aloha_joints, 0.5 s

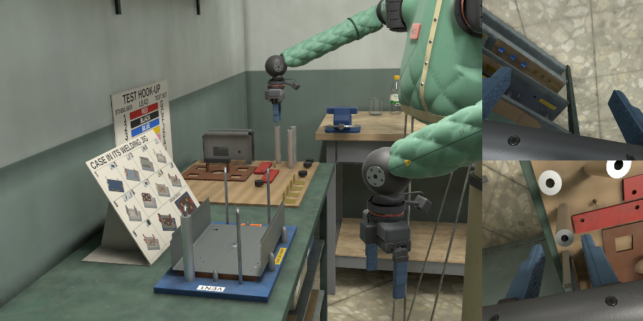R joints 86 113 -109 111 83 -67 24, 353 -798 198, 0 1 -100, 43 90 1, 42. L joints 86 83 -125 128 63 -60 53, 453 455 102, 0 0 -100, 0 100 0, 110. Torso joints 912. Base. Camera 871 1358 583, -16 -96 -24, -98 18 -4
[1.497, 1.443, -2.186, 2.235, 1.093, -1.055, 0.924, 1.00, 1.497, 1.976, -1.910, 1.940, 1.450, -1.174, 0.423, 0.38, 0.912, 0.000, 0.000, 0.000]

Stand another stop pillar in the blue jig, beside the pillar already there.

[1.498, 1.446, -2.186, 2.238, 1.092, -1.056, 0.924, 1.00, 1.497, 1.972, -1.925, 1.938, 1.440, -1.159, 0.429, 0.38, 0.911, 0.000, 0.000, 0.000]
